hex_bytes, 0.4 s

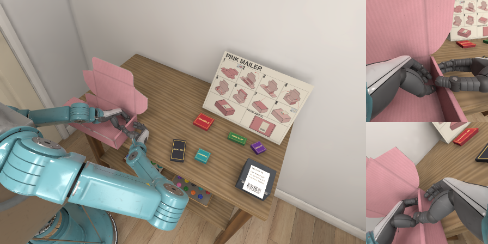R -172 777 611, -72 16 67, 68 37 64, 50, tips 21 13 125, 21 78 125, 4 79 125. L -192 816 636, 56 80 -20, -33 0 -94, 18, tips 16 -30 124, 21 -63 125, 4 -62 125. Base. Camera 841, 6 76 64, 100 -8 0

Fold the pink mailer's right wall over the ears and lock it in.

78A82781B7D488D650A118008008007FE81C8018008008007F77FB7E4800800800CFC7F47EC809800800800800800800800800800
